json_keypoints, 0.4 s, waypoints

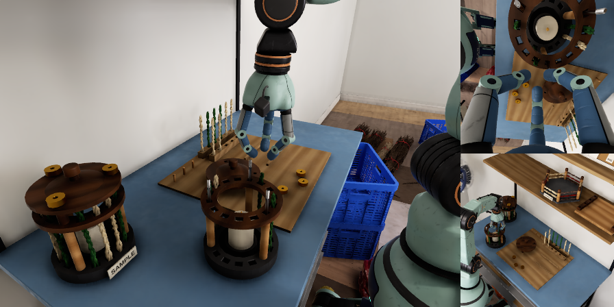R 288 109 1013, 4 1 -100, 97 -24 4, 23, tips 0 -19 146, 17 9 147, -17 10 146. Base. Camera 103 558 1258, 44 -77 -47, -87 -50 0
{"arm": {"points": [283.7, 108.9, 1133.2, 267.7, 114.7, 1012.5, 309.1, 104.2, 1014.1], "thumb": [0.0, -19.4, 146.3], "index": [17.1, 9.4, 146.7], "middle": [-16.5, 9.7, 146.4]}, "base": [0.0, 0.0, 0.000]}

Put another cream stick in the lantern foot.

{"arm": {"points": [385.3, 29.6, 1125.0, 372.1, 44.3, 1004.8, 404.0, 15.5, 1005.4], "thumb": [0.0, -19.6, 146.1], "index": [17.1, 9.6, 146.6], "middle": [-16.6, 9.9, 146.3]}}
